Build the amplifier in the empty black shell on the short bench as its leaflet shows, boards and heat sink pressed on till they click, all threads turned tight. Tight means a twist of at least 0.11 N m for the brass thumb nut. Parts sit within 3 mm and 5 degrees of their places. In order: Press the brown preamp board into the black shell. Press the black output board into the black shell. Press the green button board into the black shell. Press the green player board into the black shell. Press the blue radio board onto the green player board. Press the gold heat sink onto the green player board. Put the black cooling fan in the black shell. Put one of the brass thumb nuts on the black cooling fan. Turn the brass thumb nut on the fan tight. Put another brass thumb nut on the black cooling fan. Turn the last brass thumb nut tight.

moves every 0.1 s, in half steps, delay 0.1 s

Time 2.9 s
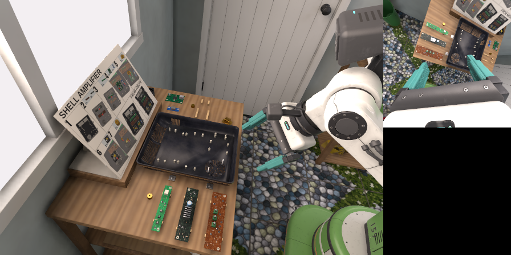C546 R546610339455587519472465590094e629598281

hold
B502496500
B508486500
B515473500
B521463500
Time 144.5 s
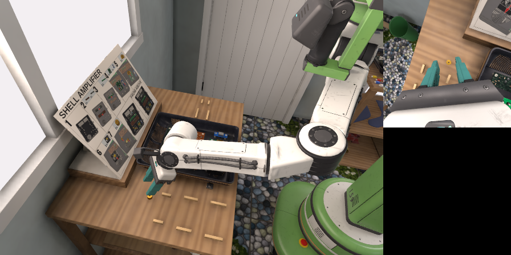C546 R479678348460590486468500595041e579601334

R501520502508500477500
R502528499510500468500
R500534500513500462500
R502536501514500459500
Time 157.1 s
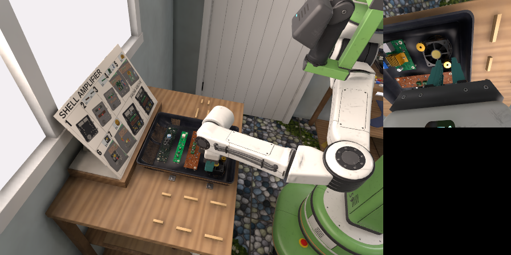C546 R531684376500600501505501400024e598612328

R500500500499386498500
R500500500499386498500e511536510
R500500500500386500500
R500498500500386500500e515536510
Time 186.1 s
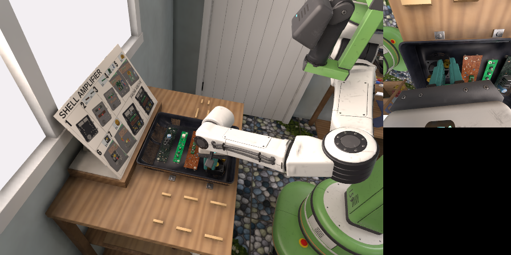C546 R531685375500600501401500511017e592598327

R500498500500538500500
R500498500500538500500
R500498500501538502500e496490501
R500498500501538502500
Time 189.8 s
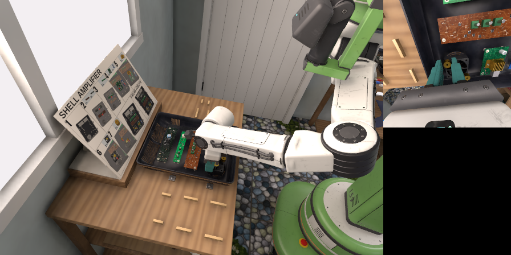C546 R530684375500600501495499600024e590594327

R502500501499398498500
R501498502499398498500
R500500500500398500500
R500500500500398500500e510514497
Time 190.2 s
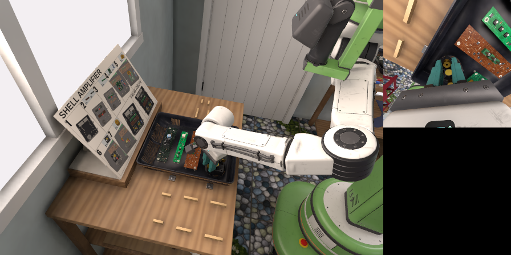C546 R531684375500600501429499570024e592597327

R500500500500398500500
R500498500499396498500
R502500499499404498500
R500500500500440500500e502510501
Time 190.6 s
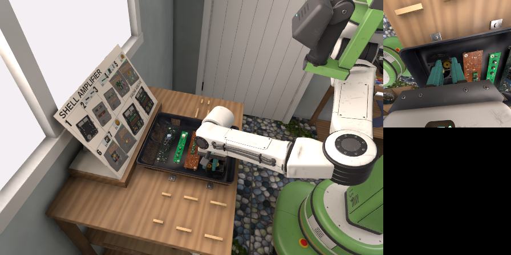C546 R531684375500600501400500504024e593601327

R500500500500478500500
R501498502500496500500
R501498502500500500484
hold
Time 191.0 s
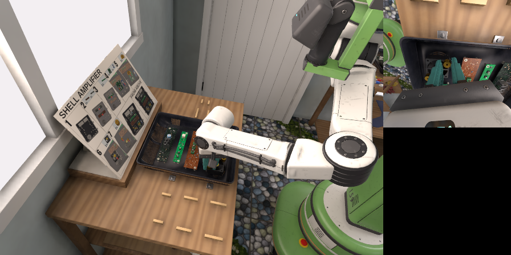C546 R531684375500600501400500493024e593601327

R500500500
hold
hold
hold
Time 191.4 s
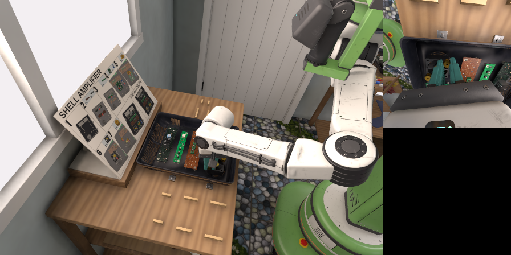C546 R531684375500600501400500494017e593601327

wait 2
R500500500500516500500
R500500500500532500500
R500500500500538500500
R500500500501538502500
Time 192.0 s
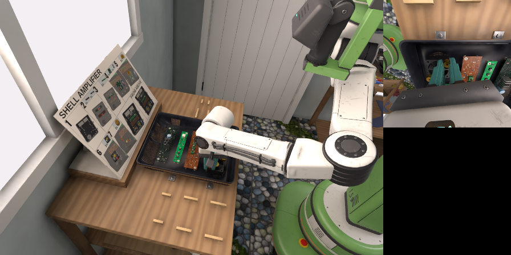C546 R531684375500600501400500508017e593600327

R500500500501538502500
R500500500500536500500
R500500500500536500500
R500500500500538500500e496488499
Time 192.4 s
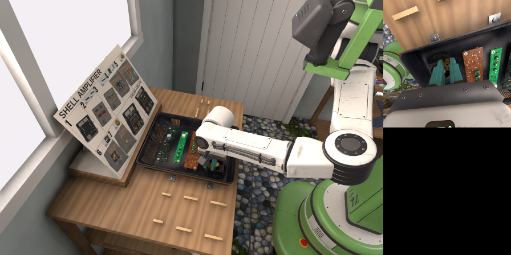C546 R531684375500600501406500535017e592599327

R500500500501538502500
R500500500501538502500
R500500500500538500500
R500500500500538500500
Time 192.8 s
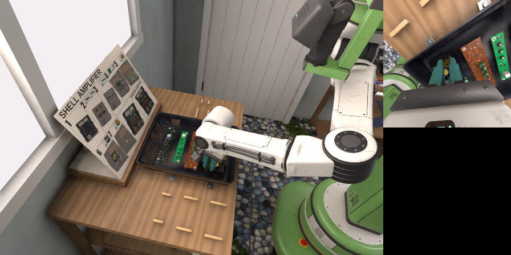C546 R531684375500600501420500560017e592597327

R500500500501536502500
R500500500501536502500
R500500500500538500500e492488502
R500500500500538500500
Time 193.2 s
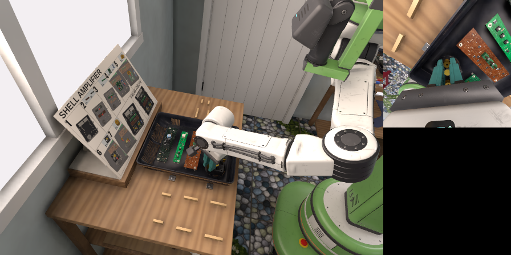C546 R531684375500600501439499579017e591596327

R500500500500538500500
R500500500500538500500
R500500500501536502500
R500500500501536502500
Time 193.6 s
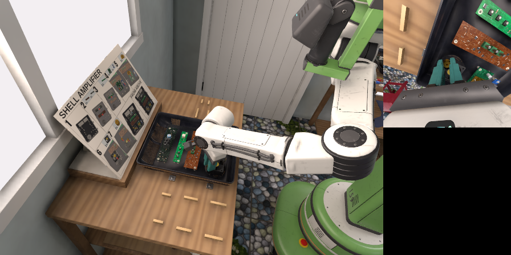C546 R531684375500600501464499593017e590594327

R500500500500538500500
R500500500500538500500
R500500500500538500500
R500500500500534500500
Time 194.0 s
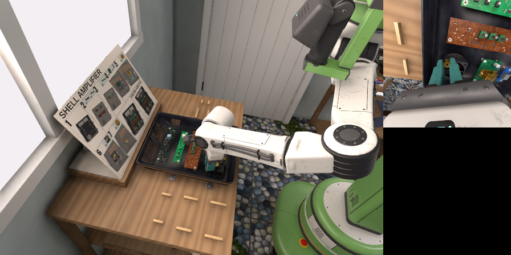C546 R531684375500600501491499600017e590594327

R500500500500522500500
hold
hold
R500500500500500500510
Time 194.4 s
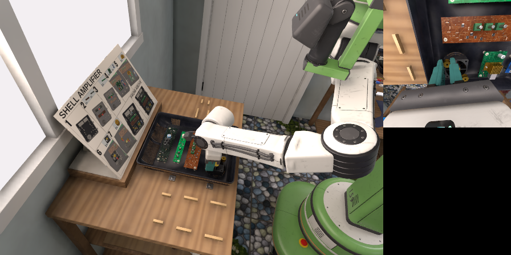C546 R531684375500600501504499600017e590593327

R500500500500500500507e496494501
hold
hold
hold
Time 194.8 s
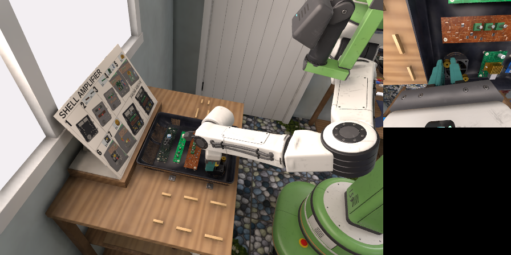C546 R531685375500600501504499600024e589593327

hold
R500498500500492500500
R500498500500458500500
R500500500500420500500
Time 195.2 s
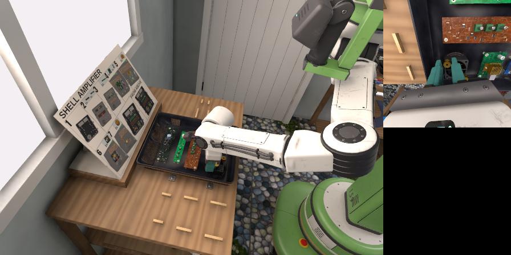C546 R531684375500600501492499600024e590593327

R500500500500402500500e510516497
R501500502500398500500
R500498500500398500500e504514501
R502500499499398498500
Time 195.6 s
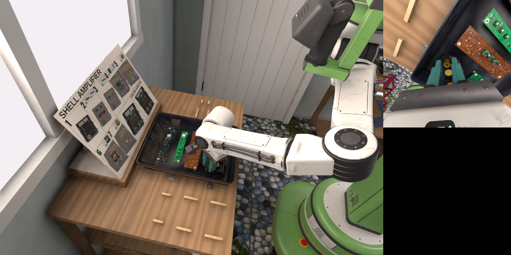C546 R531684375500600501427499568024e592597327

R500500500499398498500
R500500500500396500500e508518500
R500498500500396500500
R501498502500404500500
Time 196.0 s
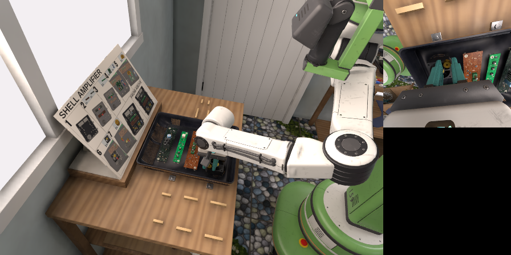C546 R531684375500600501400500499024e593601327

R500500500500440500500
R500500500500478500500
hold
R500500500500500500484
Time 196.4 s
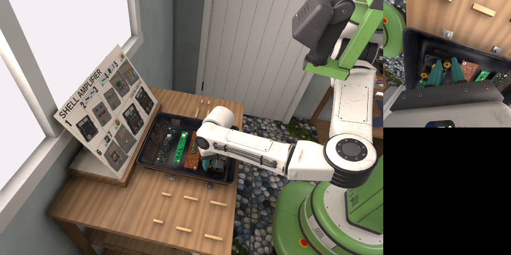C546 R531685375499600501404500473024e594603327

hold
hold
hold
hold
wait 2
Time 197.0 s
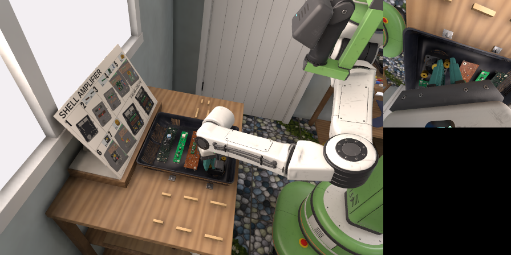C546 R531685375500600501404500473017e594603327

hold
R500498500500516500500
R500498500500532500500
R500498500500538500500e494486500
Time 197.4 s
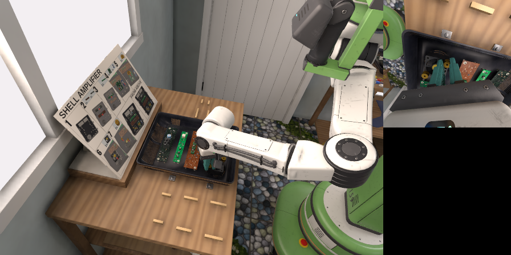C546 R531685375500600501401500484017e594603327

R500498500500538500500
R500498500500538500500
R500498500500538500500
R500498500500538500500
